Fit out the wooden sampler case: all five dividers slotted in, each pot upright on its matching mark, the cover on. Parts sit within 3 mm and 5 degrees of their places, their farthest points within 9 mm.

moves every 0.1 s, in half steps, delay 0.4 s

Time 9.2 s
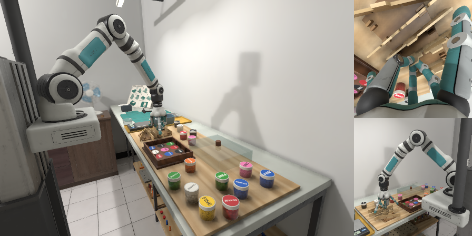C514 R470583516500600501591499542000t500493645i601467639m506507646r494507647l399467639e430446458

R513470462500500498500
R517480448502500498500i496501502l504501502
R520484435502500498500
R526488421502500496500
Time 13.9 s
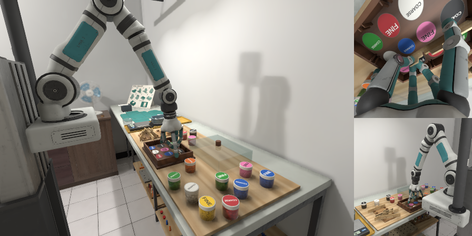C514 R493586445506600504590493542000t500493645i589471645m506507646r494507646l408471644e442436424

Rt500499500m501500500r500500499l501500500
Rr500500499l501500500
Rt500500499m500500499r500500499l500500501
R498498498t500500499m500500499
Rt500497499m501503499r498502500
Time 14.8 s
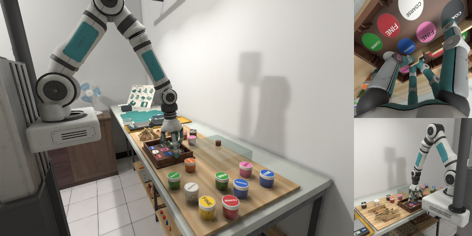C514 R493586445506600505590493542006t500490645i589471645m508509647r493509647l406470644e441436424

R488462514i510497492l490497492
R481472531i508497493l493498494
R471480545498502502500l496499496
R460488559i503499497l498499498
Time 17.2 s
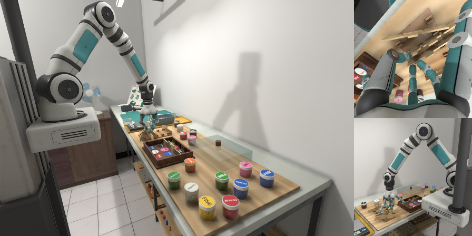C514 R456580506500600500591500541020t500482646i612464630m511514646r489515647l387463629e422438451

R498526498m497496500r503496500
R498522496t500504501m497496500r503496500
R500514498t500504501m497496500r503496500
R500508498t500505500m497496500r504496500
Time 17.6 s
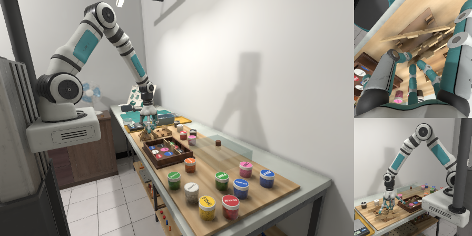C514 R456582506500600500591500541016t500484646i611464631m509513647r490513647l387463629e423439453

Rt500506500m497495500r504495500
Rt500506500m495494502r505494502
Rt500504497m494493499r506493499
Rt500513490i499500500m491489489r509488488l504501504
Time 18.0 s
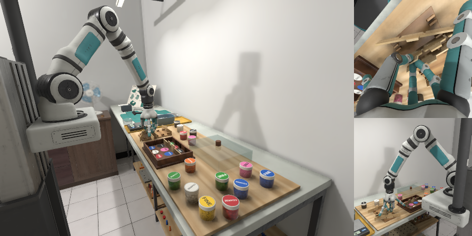C514 R456586506500600500591500541006t500489647i611464631m507509647r493509648l387463629e424441455

Rt500521483i496501503m486482480r514481480l506502505
R498496496t500524482i494502505m485483479r515482479l506502505
R498492496t500521485i495502504m486482482r514482482l506502505
R500486496t500519487i497501502l506502505
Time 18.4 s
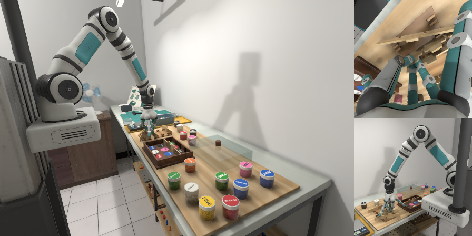C514 R456586507500600500591500541001t500491647i610464632m506506651r494506651l388464630e424441455

R500474496t500518487l506502505
R500460496l506502504
R500454494i502499499
R504454486
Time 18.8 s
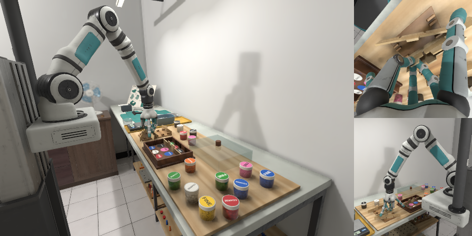C514 R456585506500600500591499541001t500495644i600468640m506508648r494508648l396466636e424440454

R511462472502500498500m487480483l504501502
R517472456l505502503
R520480439500500498500
R526486425500500496500l504502502
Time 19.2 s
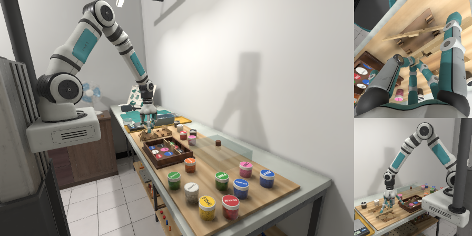C514 R456576505500600501591499541001t500495644i599468641m506508648r494508648l402468641e421435448

R532492411502498496500
R535496403502498496500
R537498397502500496500i499500500l503501501
R539498397502500496500
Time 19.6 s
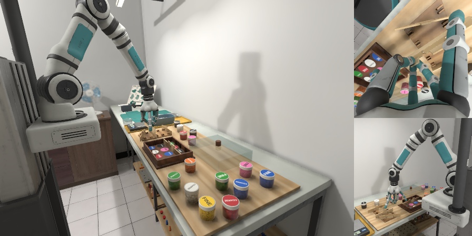C514 R462571491503600502591497541001t500495644i600467640m506508648r495508648l408470644e420431440

R539498397500500496500i498501501
R537500397500500494500i495502503
R537502397
R537502401500500496500
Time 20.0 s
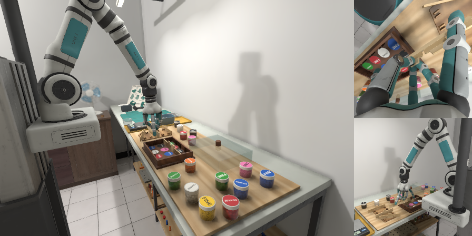C514 R469571471505600504591494541001t500495644i598468640m506508648r495508648l410471645e420427429

R532506415500500496500i497501501
R524512431
R515518456500500498500t500519486i498501501
R509522478i497501501
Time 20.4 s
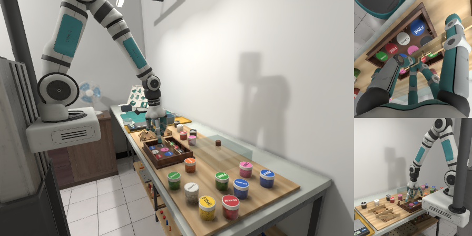C514 R477572450508600505591491542001t500495644i594469643m506508648r495508648l411472645e421425420

R504516492
hold
hold
R498498498
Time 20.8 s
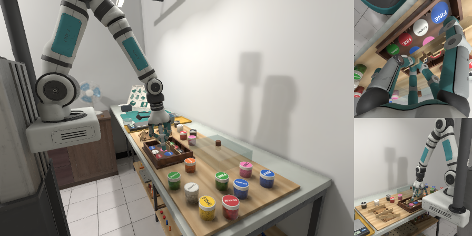C514 R481576439509599505590490542001t500495644i591470644m506508648r495508648l411472645e425426418

hold
hold
R498498498500500498500
R496502496502502492500
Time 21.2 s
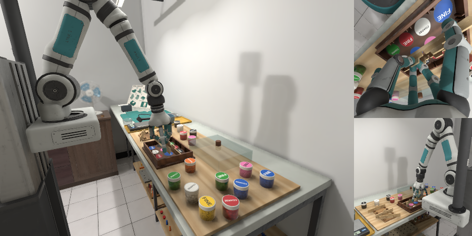C514 R481576439509599505590490542001t500495644i589471645m506508648r495508648l411472645e426427418

R494506494504504486500
R492508494504502486500
R494508496
R498510498
R498510500
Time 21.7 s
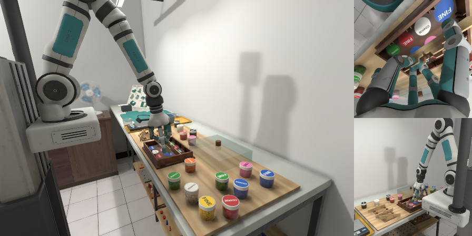C514 R481577439515599506590484540001t500495644i589471645m506508648r495508648l411472645e425426418

R498508502m487481484
R498508500502500500500
R498510498
R498510496
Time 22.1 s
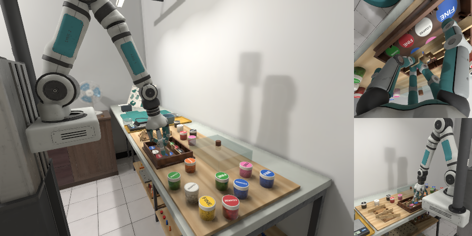C514 R480580439518598506590481540001t500495644i589471645m506508648r494508648l411472645e426427418

R498510498502500500500
R498512500
R498512498502500502500
R498512500
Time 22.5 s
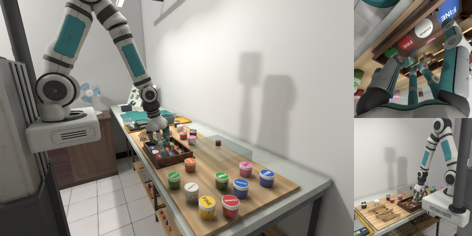C514 R480582439518598507590481540001t500495644i589471645m506508648r494508648l411472645e428428419

R498512500
R498512500
R496514500
R498512498
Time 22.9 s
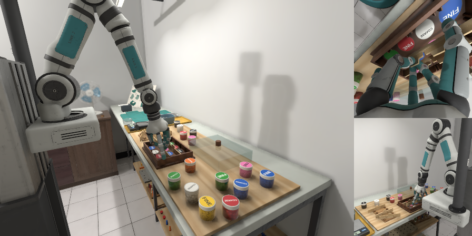C514 R480584439517598509590481539001t500495644i589471645m505508648r494508648l411471645e431429419

R498514498
hold
R498508498502502502500
hold
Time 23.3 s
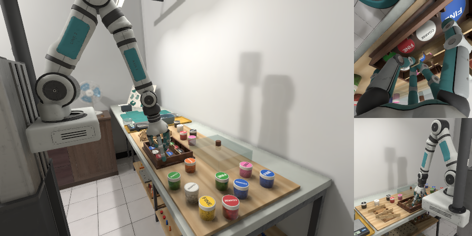C514 R480586439518598508590481540001t500495644i589471645m506508648r495508648l408471644e433430420

hold
R498502500t500515489m489482486r512483486
R498498500t500506496m495492495r505492495l501500501
Rt500499500m500499500r501500500l501500500
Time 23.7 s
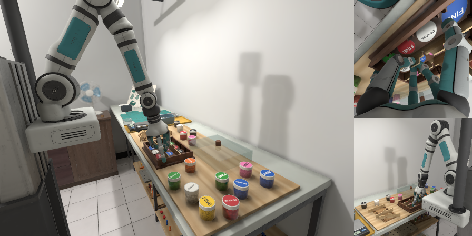C514 R480587439518598509590480539001t500496643i589471645m506509648r495509648l407472643e434431420

Rm500501500r500500499l501500500
Rm500500499r500500499l501500500
Rt500500499m500500499r500500499
Rt500498500i502499499m501501499r499501499l499499500
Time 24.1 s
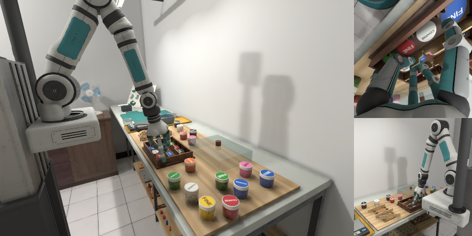C514 R480586439517598509590481539004t500494644i589471645m507510649r494510649l407472643e434430420

R500494498t500492501i507498497m503504499r497504499l497498498
R500478498t500486502i512496493m504505499r495505499l487495492
R498462500t500490502i513496492m503504499l485494490
R496456506t500496502i513496491r498502500l487495491
R494460516498498502500t500500501i510497493l493497494
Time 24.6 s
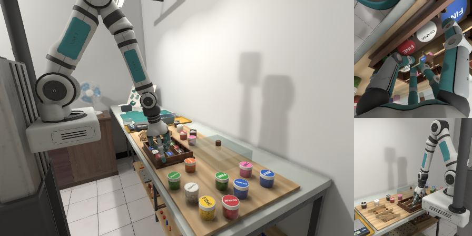C514 R480586439517598509590481539009t500491644i591470644m509512647r493512647l406471642e433430420

R489470532498498504500i508497494l496498496
R485480548498498504500i506498495
R482486565498498504500l496499496
R478490579498498506500l496499496
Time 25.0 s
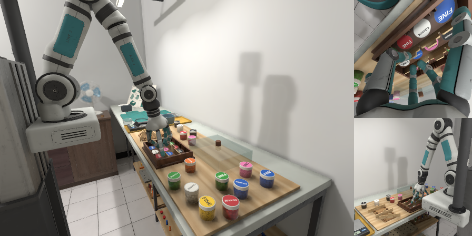C514 R479578441516598509590482540022t500481646i607465634m511515646r489516647l389464631e425426418

R472494591498498506500
R471498597498498506500
R471498597498498506500l498499497
R473498597498498506500
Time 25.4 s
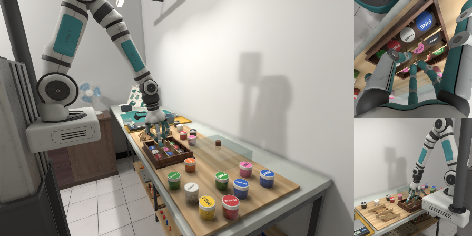C514 R476575455513599507590485541022t500481646i612463630m511516646r489516647l390464632e422426423

R473498599498498508500
R471498597498498508500l498499498
R471498597498498506500
R473498595498498506500
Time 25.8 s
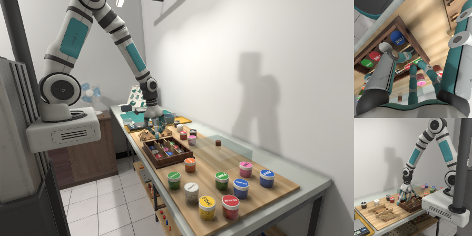C514 R470574476509600504590490542022t500481646i612463630m511516646r489516647l391465632e422429433

R473502595500498506500l496499496
R474504589500498504500
R478508575500498504500
R482512557500498504500l498499498
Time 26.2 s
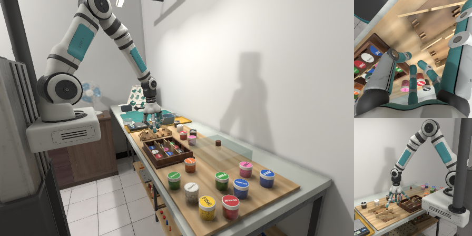C514 R463574501503600501590497544022t500481646i612463630m511516646r489516647l391465633e422434444

R489518532
R494520514500500502500
R498514502l496499496
hold
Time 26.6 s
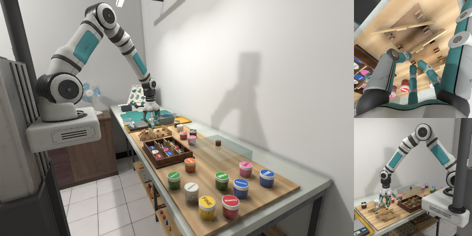C514 R459577516500600500589499545022t500481646i612463630m511516646r489516647l392465633e423440454

hold
hold
R500510498t500503500m498497500r502496500
R500522498t500505500m497496500r503495500
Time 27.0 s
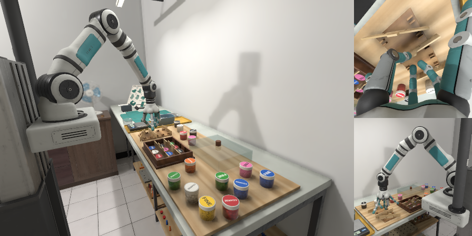C514 R458580518500600500589500545022t500481646i612463630m511516646r489516647l392465633e424442457

R500526498m497496500
R500520498t500505500m497496500r504495499
R498514498t500505500m497496500r504495499
R498506498t500505500m497496500r503495500
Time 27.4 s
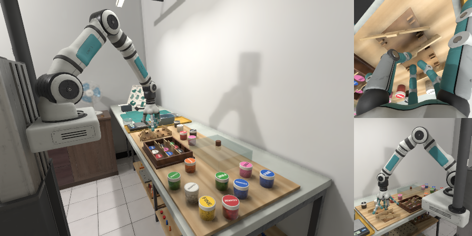C514 R458583518500600500589500545017t500484647i612463630m510514647r490513647l392465633e425444458

R500502496t500505500m496495500r503496500
R500500496t500501500m496495500r504496502
Rt500499500m495494501r501500499
Rt500510494i499500501m493492493r507491492l497499497
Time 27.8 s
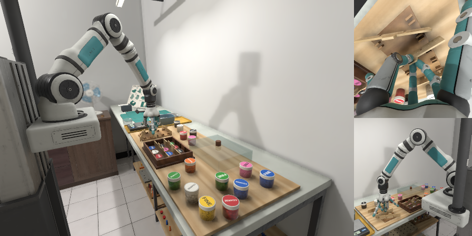C514 R458586518500600500589500545006t500490647i612463630m508509647r494508647l392465633e425446460

Rt500520487i496501503m488486486r512485486l500500499
R500496498t500525482i493502506m485482480r515481482l503501502
R500492498i494502505m486482482r515481483l504501503
R498486498t500523484i494502505m486482484l503501502
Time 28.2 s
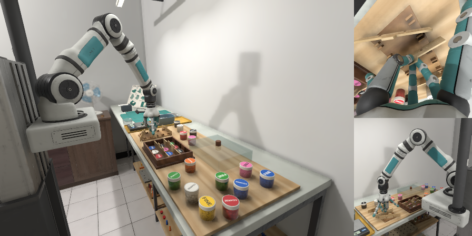C514 R459586518500600500589500545002t500490647i612463630m506506650r494507648l392465633e426446460

R498474496t500522484i494502505l501500501
R500462496500502500500i494502504l501500500
R502454492500510498500
R504454488500520498500i497501502
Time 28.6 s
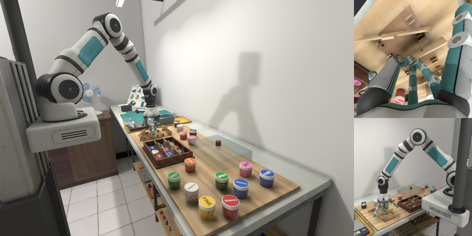C514 R458585518500600500589500545000t500493646i604466637m506507647r495506647l400468640e425445460

R507462476502528498500i495502503
R513472460502534498500
R521478445500534498500
R524484435500534498500i497501502m486483485r514480483
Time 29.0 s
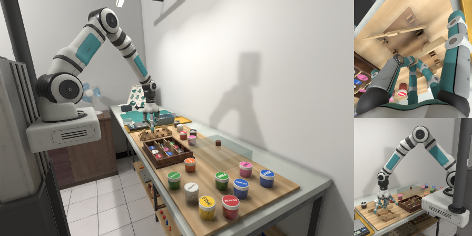C514 R459576517501600500592499538000t500493646i599468640m506507647r495506647l404469643e423440455

R526490431500534498500
R526494429500534498500
R526496427500536498500
R526498427500536498500
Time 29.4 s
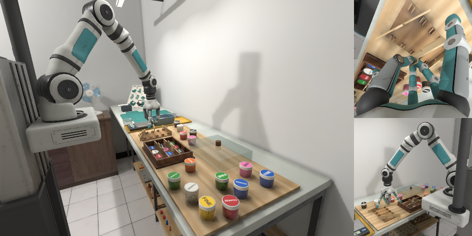C514 R463572506502600501599498513000t500493646i594469643m506507647r495506647l405469643e422435447

R528498429498536498500
R528498429498536498500
R526498429498536498500
R526500427498536496500i501500499r515480482
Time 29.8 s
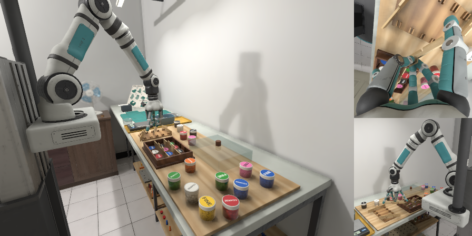C514 R469571491504600500599496486000t500493646i593470644m506507647r495506647l405469643e423432439

R528498429498536496500
R526498429500536498500
R526498429498536498500t501522484i498500501m486484486
R528498429498536498500
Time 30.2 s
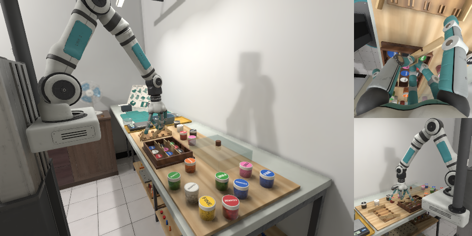C514 R475571475505600498591495460000t500493646i593470644m506507647r495506647l405469643e424430433

R526500429498534498500
R526500427498534498500
R526502429498534498500
R526504429498534498500
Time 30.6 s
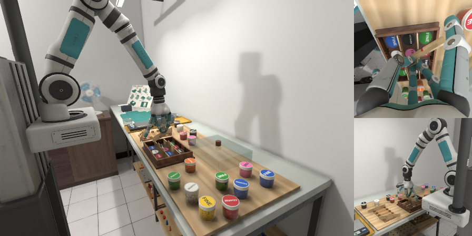C514 R481571460505600496577493436000t500493646i592470644m506507647r495506647l405469643e426428427

R524508435496532498500
R521514445496530498500
R513518466498524498500t501522483r516479481
R506520482500516498500t501522484m487484487
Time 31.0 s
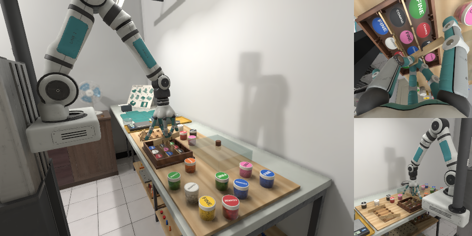C514 R487572445505600493558492419000t500493646i591470645m506507647r495506647l405469643e428428422

R500514492
hold
R500500498
hold
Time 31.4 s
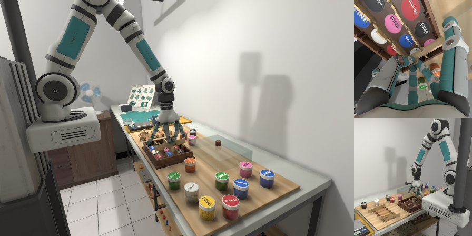C514 R490576437504600491542490410000t500493646i591470645m506507647r495507647l405469643e433430421

hold
R498498498t501522484
Rt501522484
Rt501522484r516478480
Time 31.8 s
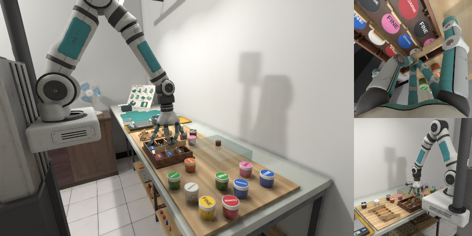C514 R490577437505600491542490410000t500493646i591470645m506507648r495507647l405469643e434431421

R498498498t501522484m486485487
Rt502522484
Rt502522484
Rt502522484
Rt502522484
Rt502522484
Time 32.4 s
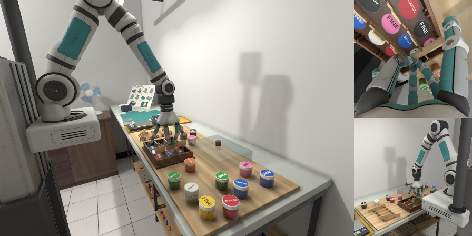C514 R490577437505599491542490410000t500493646i591470645m506507648r495507647l405469643e433430421

Ri507498496
Ri508498495
Ri508498495
Ri507498495
Ri507498494
Ri507498494
Ri508497493
Ri508497494
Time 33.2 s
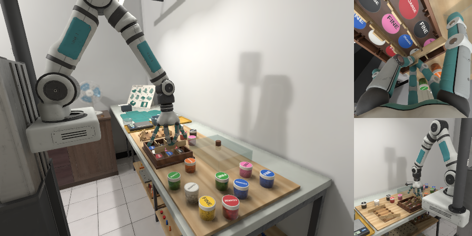C514 R490577437505599491542490410000t500493646i600468639m506507648r495507647l405469643e433430421

hold
hold
R496498498500500504500
R494496496498500512500
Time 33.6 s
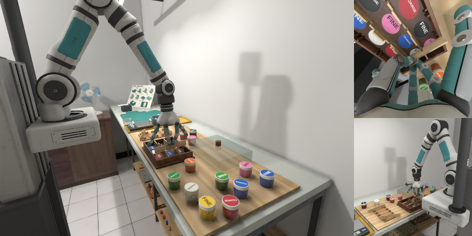C514 R490577437505599491542490410000t500493646i609464632m506507648r495507647l405469643e433430421

R496498496500500512500
R498506496
R498510498
R498508498500500500500
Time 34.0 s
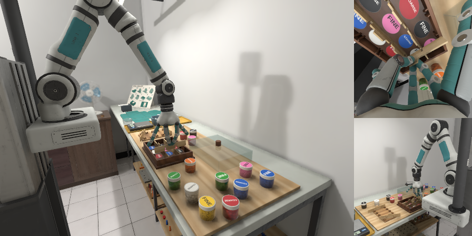C514 R489577437502600491542491410000t500493646i612463630m506507648r495507647l405469643e434431421

R500506498
R502506500
R500508500
R498508498500500498500
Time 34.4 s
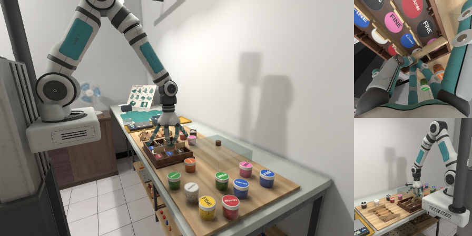C514 R489578436498600491542493410000t500493646i612463630m506507648r495507647l405469643e436432422

R498510498
R498510498502500498500
R498510498502500498500
R498510498502500498500
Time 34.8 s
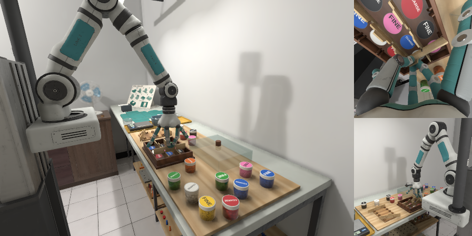C514 R489580436498600491542493410000t500493646i612463630m506507648r495507647l405469643e438433422

R498512498502500498500
R498512498
R498510498500500498500
R498510498
